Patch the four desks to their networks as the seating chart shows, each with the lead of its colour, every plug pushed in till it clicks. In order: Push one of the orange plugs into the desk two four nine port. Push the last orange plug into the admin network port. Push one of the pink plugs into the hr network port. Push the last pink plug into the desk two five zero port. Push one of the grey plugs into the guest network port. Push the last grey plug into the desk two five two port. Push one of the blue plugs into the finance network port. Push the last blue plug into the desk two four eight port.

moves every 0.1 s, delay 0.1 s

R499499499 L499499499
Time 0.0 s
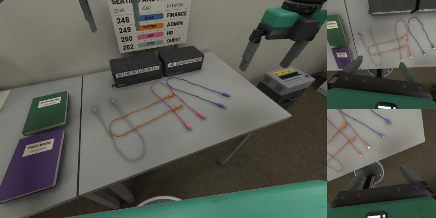C549 R569551331500600500599500512110e643537294 L465536354500600500599500513110e397521307

R499496499 L499497499
R499490499e499492501 L499491499e501492501
R499482498e500483501 L499482498e500484501
R499475498e499477501 L499475498e501477501
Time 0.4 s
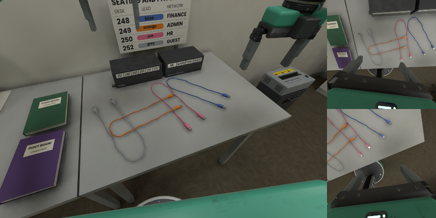C549 R569550331500600500599501512110e643538294 L465536354500600499599500513110e397522307

R499472498e498476502 L499472498e502476500
R499473499e498477502 L499473499e503477500
R499479499e499480502 L499479499e501481501
R499480499e499480501 L499480499e500481501
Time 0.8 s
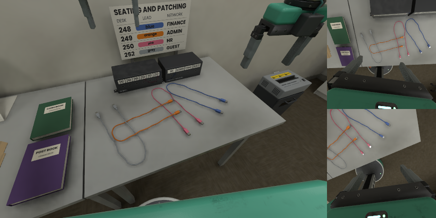C549 R569549330500600500599501512110e643537294 L465534354500600500599500513110e397520307

R499478499e499479501 L499479499e501480501
R499478499e499480501 L499479498e501481501
R499484499e500483501 L500485498e499484501
Re501490500 L499493498e499491502
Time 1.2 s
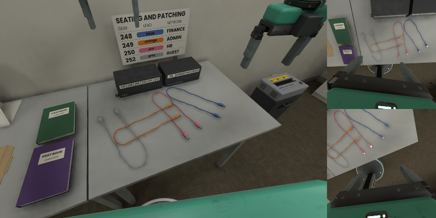C549 R569549331499600500599501512110e643538294 L465534354500600500599500513110e397521307

L499498499
hold
hold
hold
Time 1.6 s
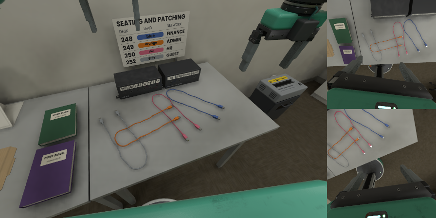C549 R569551331499600500599501512110e643538294 L465536354500600500599500513110e397521307

R499498498
B500498506
B499493517
B499488531
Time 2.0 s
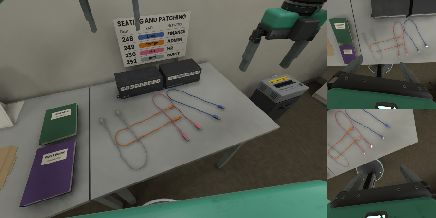C549 R569551331499600500599501512110e643538293 L465536354500600500599500513110e397521308

B499484542
B499480553
B498476562
B498474569
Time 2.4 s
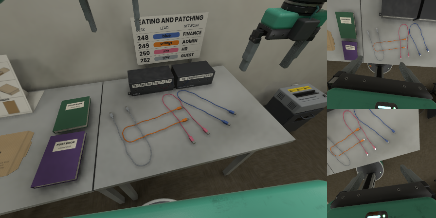C549 R569551331500600500599501512110e644537291 L465536354500600500599500513110e398521309

B499472576
B499470578
B499469580
B499470579
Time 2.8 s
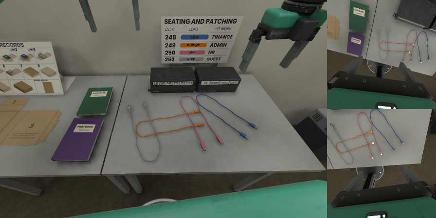C549 R569551331500600500599501512110e643537294 L465536354500600500599500513110e397521307

B499472576
B499474570
B499476563
B498480554
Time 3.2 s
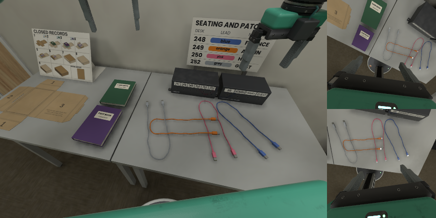C549 R569551331500600500599500512110e644537291 L465536354500600500599500513110e398521309

B498484544
B499488532
B500492520
hold
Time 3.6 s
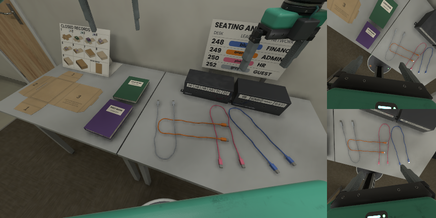C549 R569551331500600500599500512110e643537293 L465536354500600500599500513110e397521308

hold
hold
R499510501501503500460e502501497
R500523504501508500460e506502492
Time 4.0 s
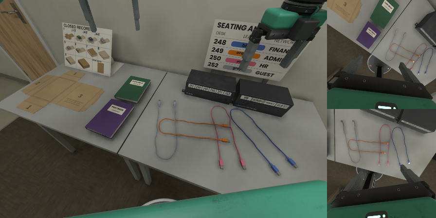C549 R569551331499600500599501512110e643537294 L465536354500600500599500513110e397521307

R501537508503520500460e507507491
R501547510505533500460e507512492
R501551511506539499462
R501551511506541498500
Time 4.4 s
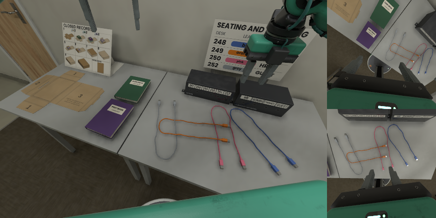C549 R570568335501600504597500476032e646540290 L465536354500600500599500513110e397521307

R502551511506542497500
R502551510505542497500
R502551510505542496500
R503550509504542495500e490509516
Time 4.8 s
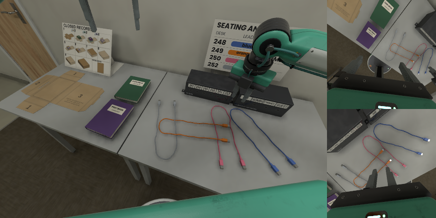C549 R571591340510599508566500425026e646546291 L465536354500600500599500513110e397521307

R503550509503542495500
R502550509502541494500
R502552508501539494500
R502550507501535495500
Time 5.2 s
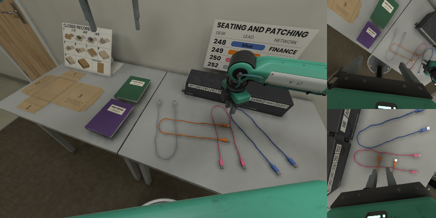C549 R573613344522597501512499401026e642551298 L465536354500600500599500513110e397521307

R503543505501522497500
R503532502501509499500e495510506
R503520500
R502511499
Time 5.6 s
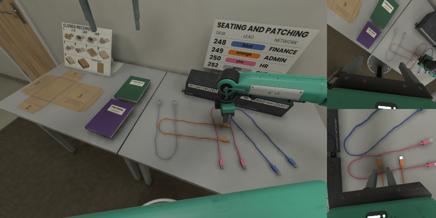C549 R574630346526596495484499401026e638558303 L465536354500600500599500513110e397521307

R501505499500500500500
R500502499
hold
hold
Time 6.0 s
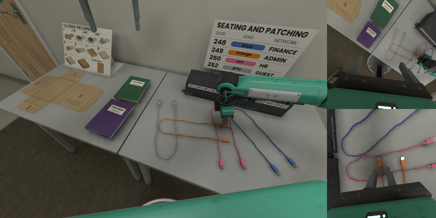C549 R575633346526596495484499401026e638559303 L465536354500600500599500513110e397521307

hold
hold
R499498499
R498497499
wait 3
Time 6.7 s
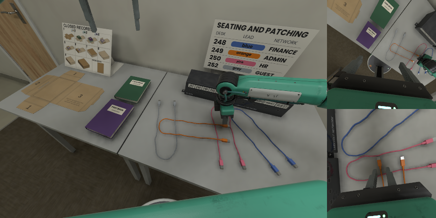C549 R574632346526597495484500401026e638559303 L465536354500600500599500513110e397521307

R500505499
R501512501
R503522502
R505527502501500500500
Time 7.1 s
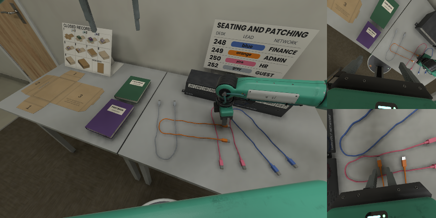C549 R575637347526596495484499401026e638561304 L465536354500600500599500513110e397521307

R507523500
R508514498
R505506497
R503503498
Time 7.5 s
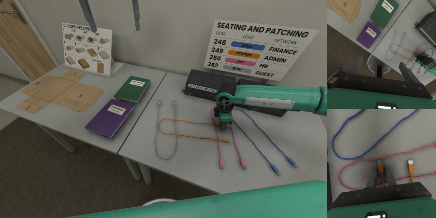C549 R578645347526597496484500401026e639563303 L465536354500600500599500513110e397521307

hold
hold
hold
R500500499500500500474
hold
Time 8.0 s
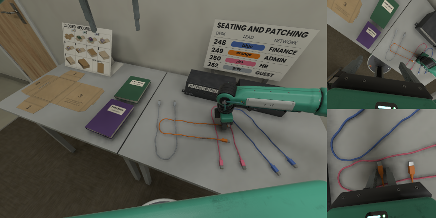C549 R579645347526597496484500401026e639564302 L465536354500600500599500513110e397521307

hold
hold
hold
hold
R499489499
